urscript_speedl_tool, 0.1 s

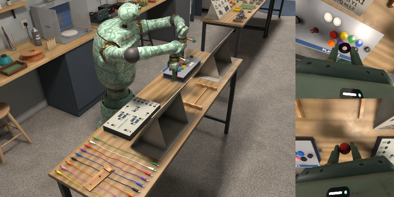R 134 890 1546, 1 100 0, -32 1 -95, 34. L 209 897 1854, -1 100 1, -36 0 -93, 36. Base. Camera 1035, -3 56 83, 100 5 0

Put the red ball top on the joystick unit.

speedl(in_tool([0.000, 0.000, 0.000, 0.00, 0.00, 0.00]), a=5) # right
rq_move(199) # right
speedl(in_tool([0.000, 0.000, 0.000, 0.00, 0.00, 0.00]), a=5) # left
rq_move(253) # left
set_base([0.043, 0.251, 0.21])
